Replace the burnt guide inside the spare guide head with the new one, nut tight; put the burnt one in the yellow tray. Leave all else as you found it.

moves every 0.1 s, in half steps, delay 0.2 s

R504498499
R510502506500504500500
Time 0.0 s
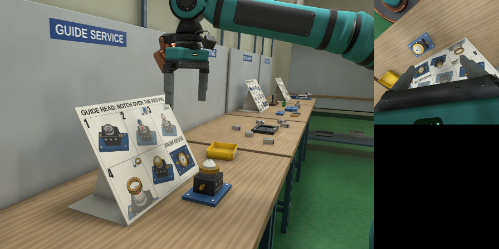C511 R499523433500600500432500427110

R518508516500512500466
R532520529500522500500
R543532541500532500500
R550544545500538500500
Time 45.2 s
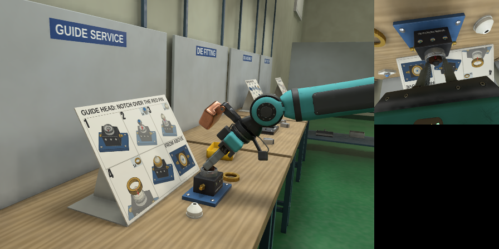C511 R515571451436575519471500404030

hold
R502482500
R502464501
R505444511500504502500
R509438529500508502500
R516442564500516500500
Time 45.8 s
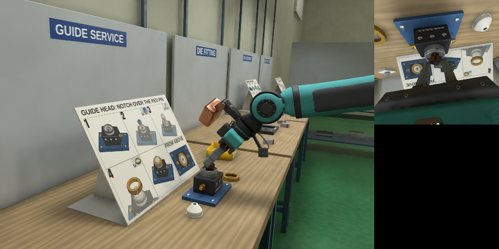C511 R515568452436575519471499404029

R524452597500520500500
R531468622502524500500
R533480632502524500500
R534490634502524500500
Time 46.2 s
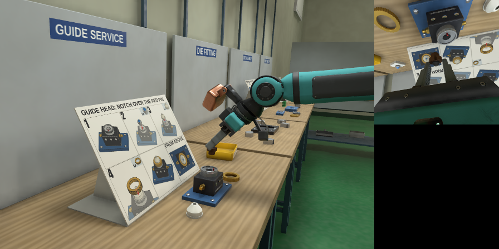C511 R518559464438575524462499407029

R532496634502524500500
R534500634502526500500
R534504634502526500500
R534508634502526500500
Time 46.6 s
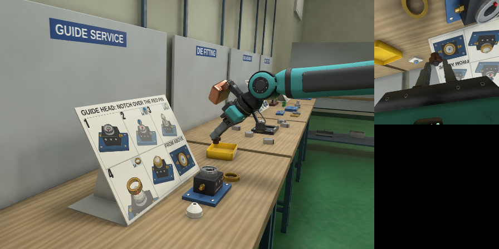C511 R523557487442575533450499414029

R534512634502524500500
R534516634502524500500
R534520634502526500500
R533526632502526500500
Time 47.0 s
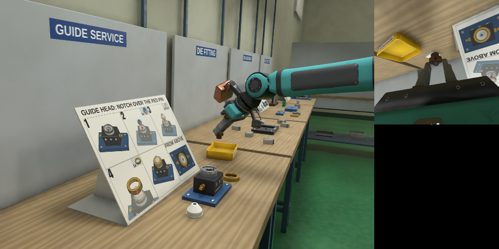C511 R529559511448575541437499422029

R533532630502526500500
R531542624502524500500
R529552614502524500500
R522556587502520500500
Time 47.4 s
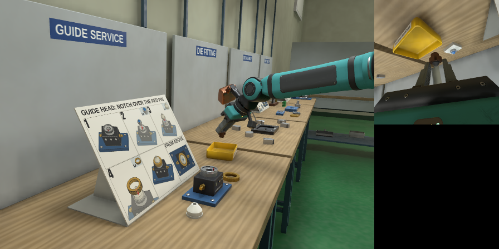C511 R534564534455575548426499432029

R514552556502516500500
R506536525
hold
hold
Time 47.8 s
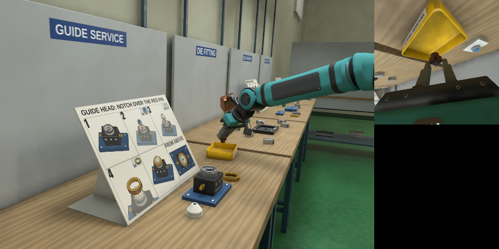C511 R537572548460575553420499440029

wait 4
R500498498
hold
hold
R501512498
R501528498
